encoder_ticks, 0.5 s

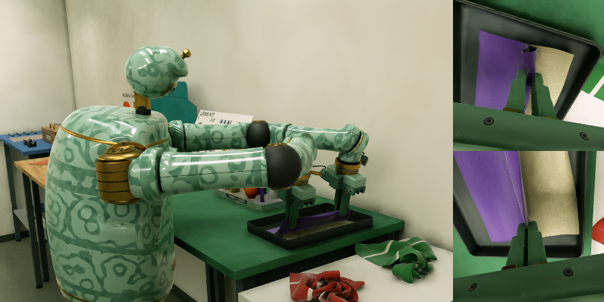R joints 104 8 -94 88 -107 91 19, 469 59 898, -12 19 -97, 52 -83 -23, 2. L joints 100 12 -88 53 129 -128 -61, 620 147 898, -12 19 -97, 52 -82 -22, 9. Torso joints 236. Base. Camera 312 -1280 1336, 0 98 -17, 100 -1 -5
3231,2143,977,3047,835,3087,2261,2,3188,2180,1049,2654,3516,589,1358,9,236,0,0,2048

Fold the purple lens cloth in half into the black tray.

3208,2169,974,3051,834,3066,2249,0,3171,2136,1052,2587,3487,601,1328,5,236,0,0,2048
